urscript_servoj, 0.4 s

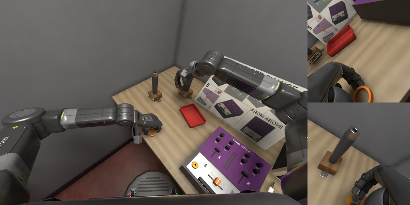R joints 76 47 -72 102 64 -66 30, 533 -166 153, 1 0 -100, 90 43 1, 14, tips 15 30 124, 24 60 125, 6 56 125, -10 43 56, -22 42 51. L joints 66 35 -91 118 54 -50 18, 339 -5 15, 0 0 -100, -34 94 0, 42, tips 15 -16 125, 24 -72 126, 6 -74 125, -10 -40 66, -21 -39 60. Torso joints 337. Base. Head -2 49. Camera 77 -3 565, 64 -2 -76, -3 -100 0
servoj([1.3302, 0.8200, -1.2574, 1.7798, 1.1112, -1.1512, 0.5171]) # right
rq_move(219) # right
set_thumb([0.015, 0.030, 0.124]) # right
set_index([0.024, 0.060, 0.125]) # right
set_middle([0.006, 0.056, 0.125]) # right
set_ring([-0.010, 0.043, 0.056]) # right
set_little([-0.022, 0.042, 0.051]) # right
servoj([1.1508, 0.6192, -1.5925, 2.0638, 0.9431, -0.8737, 0.3092]) # left
rq_move(145) # left
set_thumb([0.015, -0.016, 0.125]) # left
set_index([0.024, -0.072, 0.126]) # left
set_middle([0.006, -0.074, 0.125]) # left
set_ring([-0.010, -0.040, 0.066]) # left
set_little([-0.021, -0.039, 0.060]) # left
set_torso([0.337])
set_base([0.000, 0.000, 0.0000])
set_head([-0.0329, 0.8542])

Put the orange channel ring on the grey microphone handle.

rq_move(255) # right
set_thumb([0.017, 0.043, 0.121]) # right
set_index([0.022, 0.049, 0.121]) # right
set_middle([0.006, 0.054, 0.124]) # right
set_ring([-0.010, 0.043, 0.055]) # right
set_little([-0.021, 0.042, 0.051]) # right
servoj([1.1526, 0.6214, -1.5916, 2.0663, 0.9456, -0.8751, 0.3090]) # left
rq_move(191) # left
set_thumb([0.016, -0.027, 0.123]) # left
set_index([0.024, -0.069, 0.125]) # left
set_middle([0.006, -0.068, 0.124]) # left
set_ring([-0.010, -0.040, 0.062]) # left
set_little([-0.021, -0.039, 0.056]) # left
set_head([-0.0359, 0.8528])
